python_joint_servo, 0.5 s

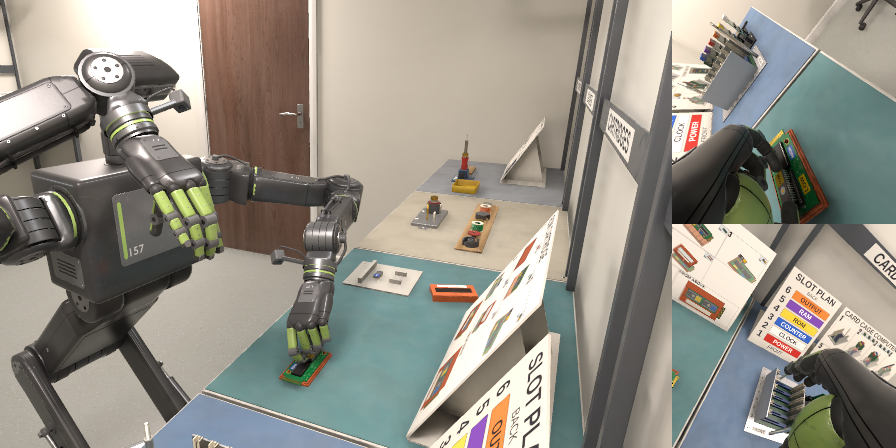R joints 123 48 -77 117 -88 100 -112, 401 -169 307, 0 0 -100, 100 0 0, 96, tips 15 -12 123, 21 106 124, 4 106 125, -13 107 122, -28 104 102. L joints 78 43 -86 112 77 -50 -15, 452 53 13, 22 2 -97, -16 99 -2, 20, tips 17 -22 107, 17 -70 108, 6 -45 63, -10 -43 56, -22 -41 51. Torso joints 320. Base. Camera 908 -569 538, -52 79 -33, 84 55 1
right.servo_j([2.147, 0.843, -1.340, 2.034, -1.532, 1.752, -1.953])
right.gripper.move(0.096)
right.move_thumb(0.015, -0.012, 0.123)
right.move_index(0.021, 0.106, 0.124)
right.move_middle(0.004, 0.106, 0.125)
right.move_ring(-0.013, 0.107, 0.122)
right.move_little(-0.028, 0.104, 0.102)
left.servo_j([1.369, 0.750, -1.496, 1.959, 1.342, -0.876, -0.255])
left.gripper.move(0.020)
left.move_thumb(0.017, -0.022, 0.107)
left.move_index(0.017, -0.070, 0.108)
left.move_middle(0.006, -0.045, 0.063)
left.move_ring(-0.010, -0.043, 0.056)
left.move_little(-0.022, -0.041, 0.051)
torso.move(0.320)
base.move(0.000, 0.000, 0.000)

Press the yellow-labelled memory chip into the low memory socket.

right.servo_j([2.146, 0.842, -1.340, 2.032, -1.533, 1.752, -1.954])
left.servo_j([1.323, 0.793, -1.522, 2.142, 0.908, -0.868, -0.058])
left.gripper.move(0.005)
left.move_thumb(0.017, -0.028, 0.105)
left.move_index(0.018, -0.062, 0.105)
left.move_middle(0.006, -0.045, 0.064)
left.move_ring(-0.010, -0.043, 0.055)
left.move_little(-0.021, -0.041, 0.052)
